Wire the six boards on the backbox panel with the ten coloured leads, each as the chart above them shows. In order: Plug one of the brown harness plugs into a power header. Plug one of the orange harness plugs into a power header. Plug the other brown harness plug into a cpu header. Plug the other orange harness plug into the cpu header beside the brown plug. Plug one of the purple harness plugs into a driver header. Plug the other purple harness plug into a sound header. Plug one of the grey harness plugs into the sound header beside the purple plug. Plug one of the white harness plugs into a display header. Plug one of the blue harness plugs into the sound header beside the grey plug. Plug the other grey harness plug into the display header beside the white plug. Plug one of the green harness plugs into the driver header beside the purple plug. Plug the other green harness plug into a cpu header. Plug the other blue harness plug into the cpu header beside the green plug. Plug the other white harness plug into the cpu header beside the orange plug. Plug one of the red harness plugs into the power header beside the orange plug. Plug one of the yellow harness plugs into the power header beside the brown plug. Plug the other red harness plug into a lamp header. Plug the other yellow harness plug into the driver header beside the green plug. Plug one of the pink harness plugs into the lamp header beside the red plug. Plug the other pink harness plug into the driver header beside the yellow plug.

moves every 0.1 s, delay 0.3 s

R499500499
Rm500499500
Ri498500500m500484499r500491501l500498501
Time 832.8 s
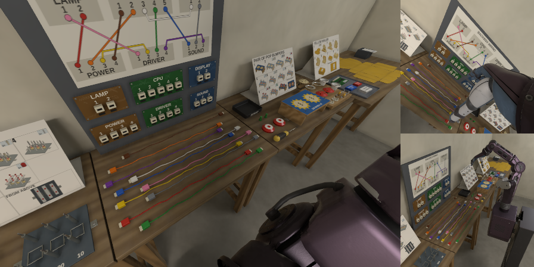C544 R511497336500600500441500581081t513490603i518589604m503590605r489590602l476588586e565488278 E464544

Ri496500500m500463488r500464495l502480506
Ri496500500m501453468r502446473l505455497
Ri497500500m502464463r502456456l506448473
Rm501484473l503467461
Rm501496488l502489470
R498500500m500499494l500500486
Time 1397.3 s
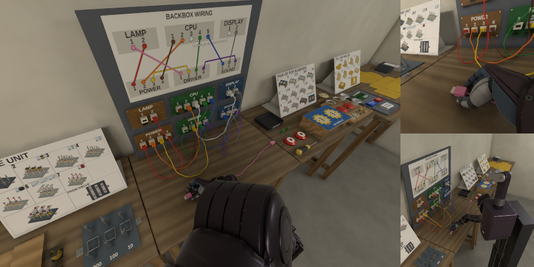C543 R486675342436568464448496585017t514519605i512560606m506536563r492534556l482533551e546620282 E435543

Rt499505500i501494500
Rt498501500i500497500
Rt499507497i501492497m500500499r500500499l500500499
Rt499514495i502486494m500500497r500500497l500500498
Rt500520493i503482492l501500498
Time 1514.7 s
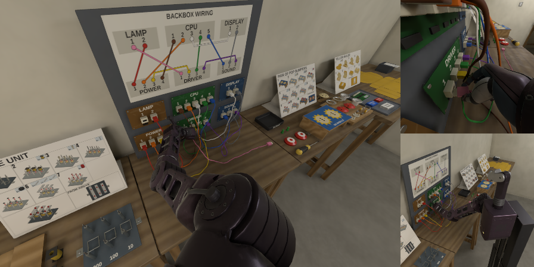C543 R479651417476576560595506529006t507527606i514553607m505538553r492536547l482535543e474604317 E435543

hold
R501499498
R502499497t504516496i502484496
hold
R501499497
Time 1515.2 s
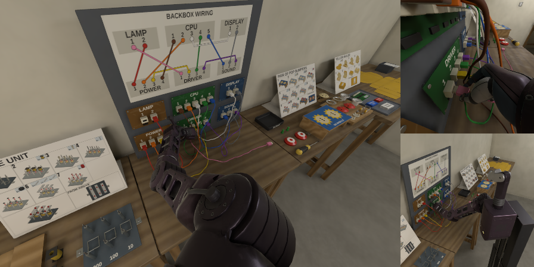C543 R479651417476576560595506529007t509526606i513553607m505537554r492536548l482534544e473604317 E435543

hold
hold
hold
hold
hold
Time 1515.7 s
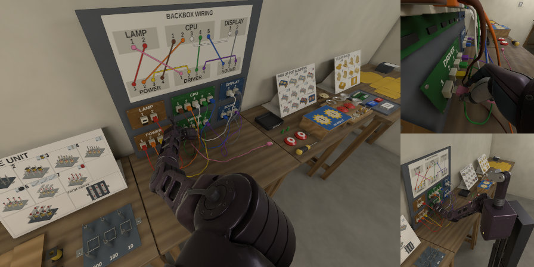C543 R480651417476576560595506529007t510526606i513553607m505537554r492536548l482534544e473604316 E435543

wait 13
R500499499500499500500
R500499499500497499500
hold
R500499500
R499499501
hold
R500499500
R500498500
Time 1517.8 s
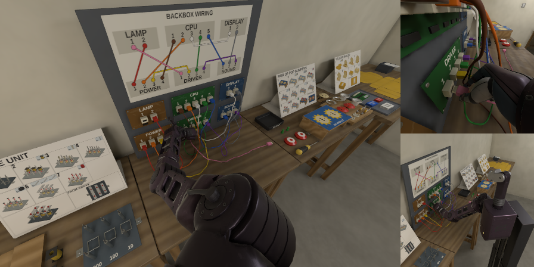C543 R480651417476576560595505532007t510526606i513553607m505537554r492536548l482534544e474604316 E435543

hold
R500499499
hold
R500499499
hold
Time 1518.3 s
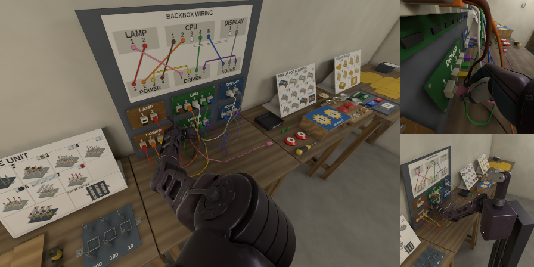C543 R479651418476577560595505532007t510526606i513553607m505537554r492536548l482534544e474604317 E435543

R499499500
hold
hold
Rt504519495i502481494m500501499r500500499l500501499
Rt504520494i503479493
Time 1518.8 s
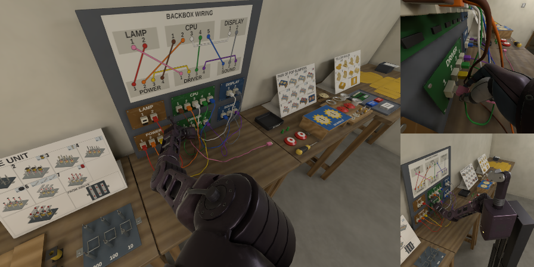C543 R479651418476577560595505532007t509526606i513553607m505537554r492536548l482534544e474604317 E435543

Rt504519495i503481494
Rt504518495i503482494
Rt504520494i503480493
Rt505522493i504478493
Rt504519494i503481494
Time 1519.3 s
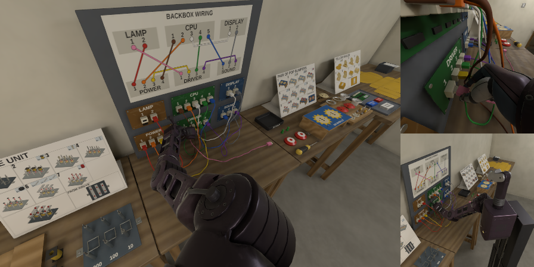C543 R479651418476577560595505532007t509526606i512553607m505538553r492536547l481535543e474604317 E435543

Rt505521493i503479493
R499498499t505523492i502475491
Rt505520494i504479493
R499498499t505521494i504478493
R499498499t505523492i502475491
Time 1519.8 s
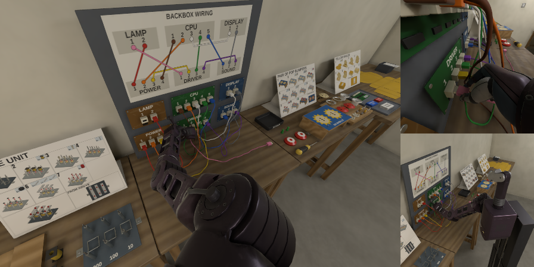C543 R479650418476577560595505532006t509527606i512553607m505538553r492536547l481535543e474604317 E435543

Rt506525491i502473489
R499500499t506527489i501470487
R498502499t508529488i502468485
R499502499t508527489i504470487
R500502499t508524491i504472489r500501499
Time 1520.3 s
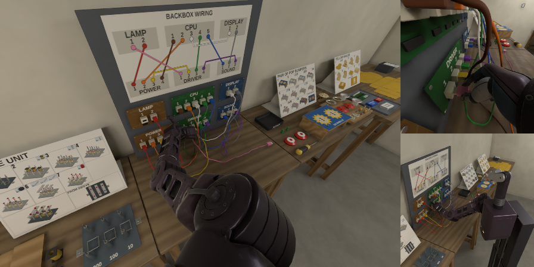C543 R479650418476577560595505532005t507529605i514554608m505538553r492536547l481535543e473604317 E435543

Rt507522493i504475491
Rt507519494i503479493
R499498499t507520494i503478493
R499497499t507523492i504475491
Rt507521494i504478493
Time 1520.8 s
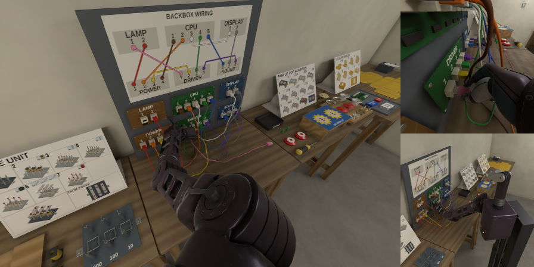C543 R479651418476576560595505532006t507527606i512554607m505538553r492537547l481535543e474604317 E435543

Rt507523492i505475491
Rt507525491i504472489
Rt507523492i504474491
Rt506519494i504479493
hold
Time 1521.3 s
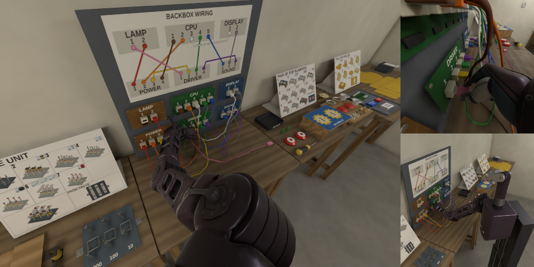C543 R479651418476577560595505532006t507528606i512554607m505538553r492537547l481535543e474604317 E435543

hold
R500499498t506520494i502477493
R501499496500499500500t506521493i502476491
R503500497501495499500t506519494i502479493
R504500498501490497500t505517495i503481494
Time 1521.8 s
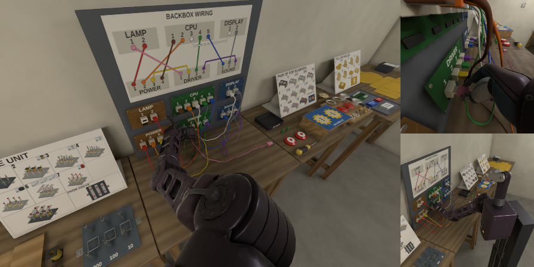C543 R479650417475576560595505532006t508528606i514554608m505538553r492537547l481535543e474604317 E435543

R505500498502487497500
R505499499502487497500
R504499499501492498500
hold
hold
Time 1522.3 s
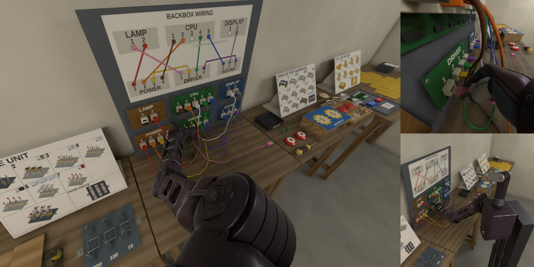C543 R481651417469576556588501548007t508527606i513553607m505538553r492537547l481535543e475608313 E435543

hold
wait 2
Rt505517496i502482495r500499501
hold
hold
Rt504518495i503482495
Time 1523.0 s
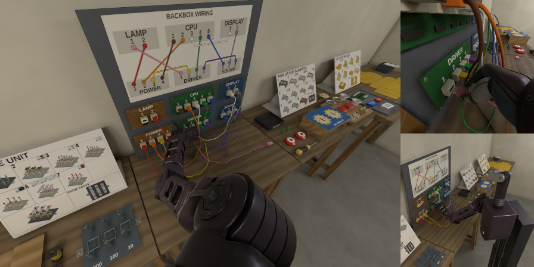C543 R481651417468577556587500550007t508527606i513553607m505538553r492537547l481535543e476608313 E435543

R500499499500501500500
R499498499497505503500
R499497499494510506500
R499497500496508505500
R499499501
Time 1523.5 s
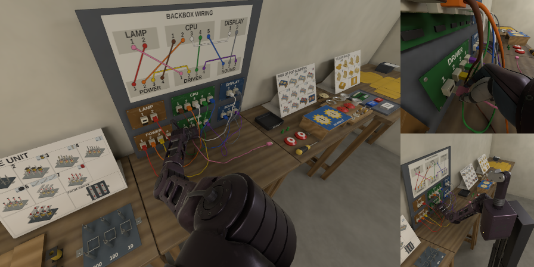C543 R481651417468577555588503547007t510526606i513553608m505538553r492536548l481535543e475607314 E435543

R499499501
R499499501
R499499501
hold
hold
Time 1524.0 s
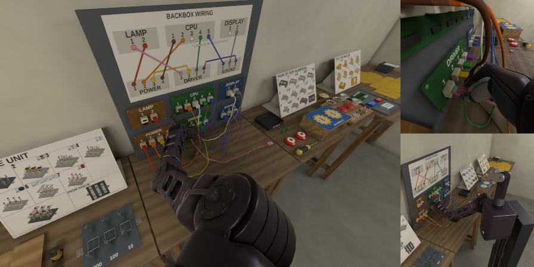C543 R480650418469578555591508540007t510526606i513553608m505538553r492536548l481535543e474604317 E435543

R500499500t505520495i503480494
Rt505518495i503482494
Rt505519495i503481494
Rt505521494i503479493
Rt505523493i503477492r499500499
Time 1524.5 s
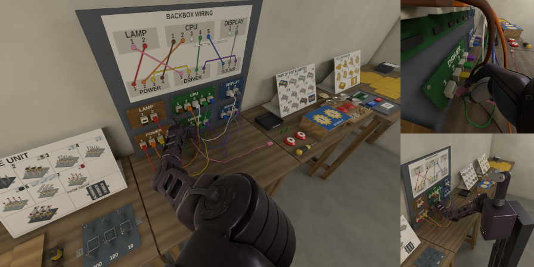C543 R480650419469578555591508541007t509526606i513553608m505538553r492536548l481535543e475604317 E435543

Rt506526492i504474491
R499499499t506527491i504473490
R498499499t506526492i504474491r500501500
Rt507528490i505472489
Rt507528490i504471489
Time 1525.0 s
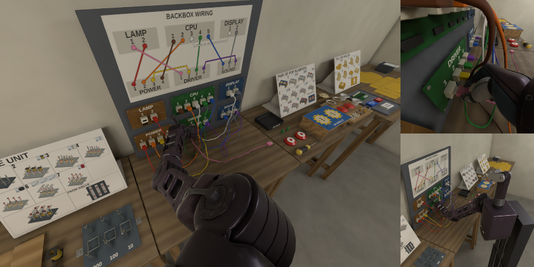C543 R480650419469578555591508541006t508527606i512553607m505538553r491536547l481535543e474604317 E435543

hold
hold
R499500499
hold
hold
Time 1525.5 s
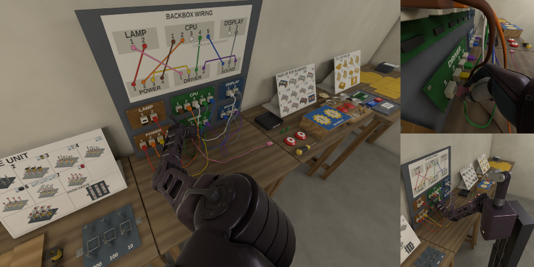C543 R480650419469578555591508540005t507528606i513553608m505538553r491537547l481535543e474604317 E435543

R500500497
R501500496
R501504496t507525491i504473490
R502507497t506520494i502479493
R502509498t506518495i502481494
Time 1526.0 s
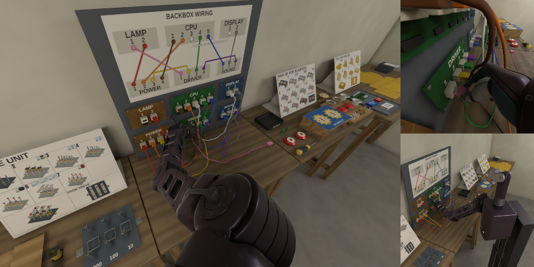C543 R480650418469578555591508541005t507528606i513553608m505538553r491537547l481535543e474605316 E435543

R501508499
R499505500
R499503501
R498501502
R498499503
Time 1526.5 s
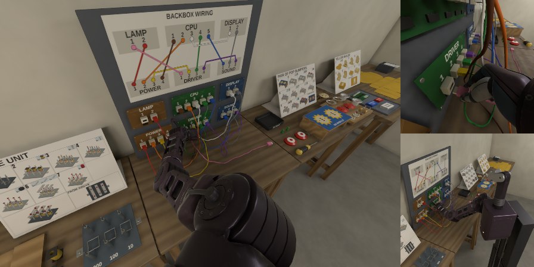C543 R481654418469578555591508541007t508526606i512553607m505538553r491537547l481535543e476605317 E435543

R499498501505500503500
R500499498509500506500
R501500496511500507500
R501499497512500507500
R502499498512500507500
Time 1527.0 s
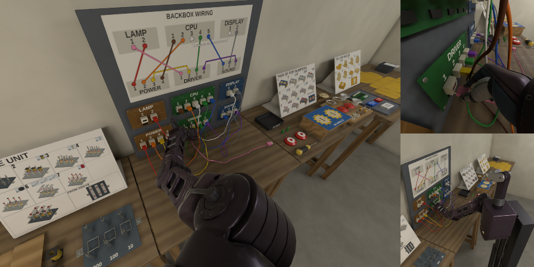C543 R480655419466573560591509541007t509526606i512553607m505538553r491537547l481535543e477606316 E435543

R501500497512500507500
R501500497512500507500
R501500498513500507500
R501500498512501506500
R501500498511500506500
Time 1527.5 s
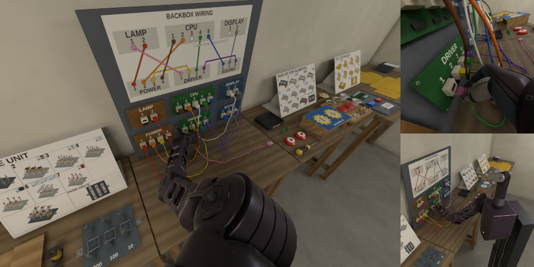C543 R480655419458555572589511543007t508526606i512553607m505538553r491537547l481535543e479612311 E435543

R500499498507500504500i503480494r500499500e502502500
R501499498503500502500i503481495
hold
R501498498
hold
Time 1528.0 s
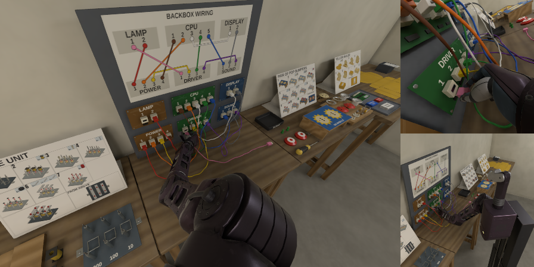C543 R480655419454538580588512545007t508526606i512553607m505538553r491536547l481535543e479612310 E435543

hold
hold
hold
hold
hold
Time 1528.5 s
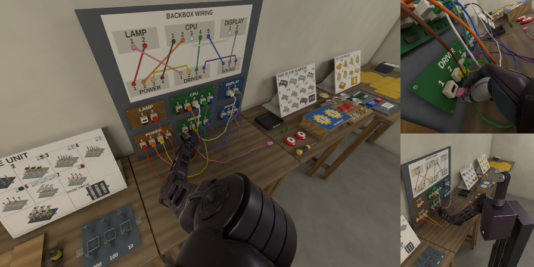C543 R480655419454538580588512545007t509526606i513552607m505538553r491536547l481535543e479612310 E435543

hold
hold
hold
hold
hold
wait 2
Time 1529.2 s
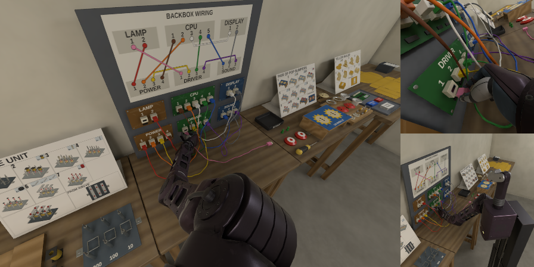C543 R480655419454538580588512545007t509526606i513552607m505538553r491536547l481535543e479612310 E435543

hold
hold
hold
hold
hold
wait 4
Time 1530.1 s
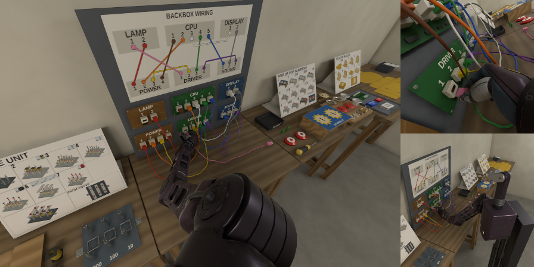C543 R480655419454538580588512545007t509525606i513552607m505538553r491536547l481535543e479612310 E435543

hold
hold
hold
R501499497
R502500495
R503499494
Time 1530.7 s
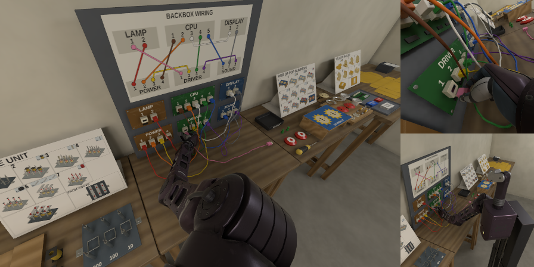C543 R480655418454538580588512545007t509525606i513552607m505538553r491536547l481535543e479612310 E435543

R504497493
R504493495
R503490497
R501490498t504521494i503481494
R500492498t504520495i503482495
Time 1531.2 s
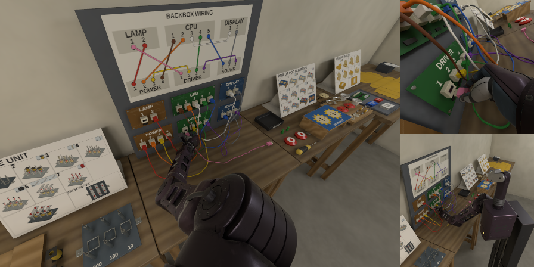C543 R482654417454537581589512545007t509525607i513552607m505538553r491536547l481535543e479614307 E435543

R499495499
hold
R500499499
hold
hold
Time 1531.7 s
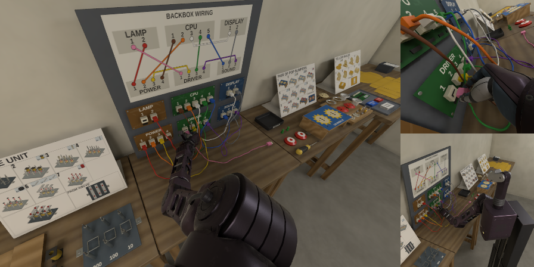C543 R481651417454538580588512545008t509524607i513551607m505538553r491536547l481535543e481616305 E435543

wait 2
R500499500494502499500t504522494i502482494
R500499501489504498500t504523494r500501500
R499499501492503499500i503481494
R499499501497501500500
R499499500
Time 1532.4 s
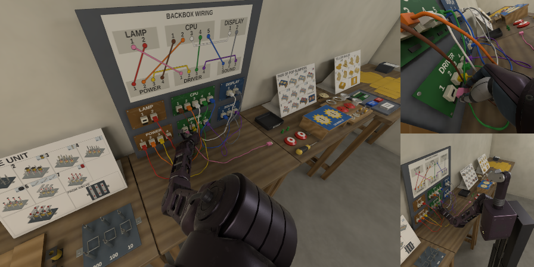C543 R482651417457545578590514541008t509525607i513551607m505538553r491536547l481535543e481615307 E435543

hold
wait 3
R499498498
R498498498
R498498498
hold
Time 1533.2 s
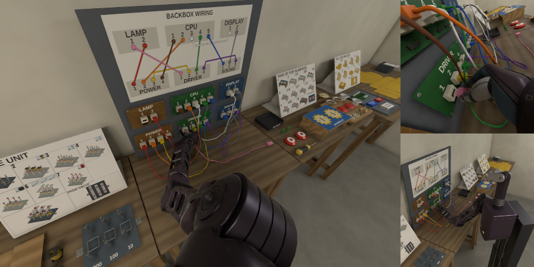C543 R481651417457547577590516540007t509525607i512552607m505538553r491536547l481535543e480614307 E435543

hold
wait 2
R500498500500500499500
R500498500499500497500
R500498500499500497500
R499498501499500498500
